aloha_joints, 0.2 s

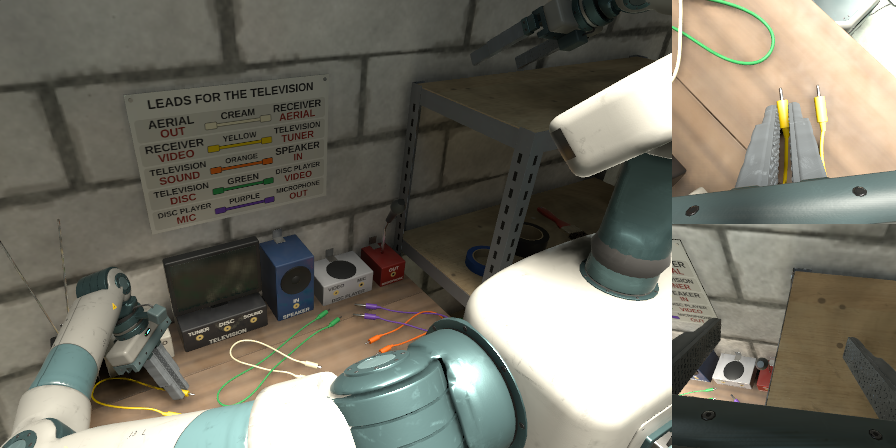R joints 3 126 33 120 105 -53 -127, 551 -329 621, 79 14 -59, 7 -99 -14, 128. L joints 49 51 -49 83 -93 99 -103, 566 374 34, -24 -31 -92, -79 62 0, 11. Torso joints 812. Base. Camera -127 425 817, 74 -43 -52, -48 -87 3
[0.851, 0.883, -0.861, 1.442, -1.618, 1.721, -1.806, 0.08, 0.045, 2.191, 0.570, 2.099, 1.829, -0.924, -2.221, 1.00, 0.812, 0.000, 0.000, 0.000]

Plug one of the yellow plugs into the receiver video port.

[0.859, 0.924, -0.820, 1.505, -1.577, 1.713, -1.628, 0.00, 0.045, 2.191, 0.570, 2.099, 1.829, -0.924, -2.221, 1.00, 0.812, 0.000, 0.000, 0.000]
